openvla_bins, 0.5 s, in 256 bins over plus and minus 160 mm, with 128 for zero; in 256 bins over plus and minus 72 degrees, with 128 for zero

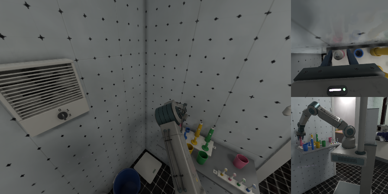R 329 210 909, 30 56 77, 79 31 -53, 46. Base. Camera 735, 0 -87 -48

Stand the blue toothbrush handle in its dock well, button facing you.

97 115 64 127 161 146 137 128 128 128
